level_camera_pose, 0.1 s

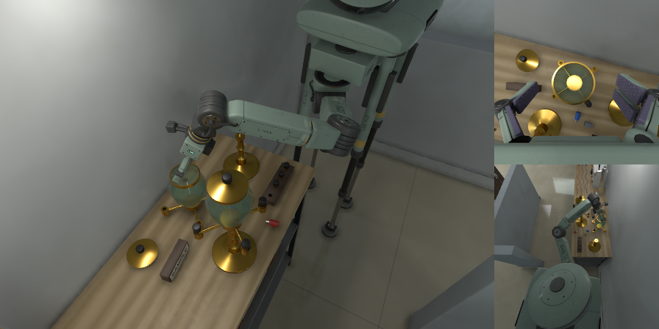R -193 697 603, -43 90 11, 24 -1 97, 120. Base. Camera 922, -1 76 65, 100 1 0
R452674401457590511524499597120 B500500500

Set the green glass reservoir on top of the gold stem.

R451677399457590508517500599120
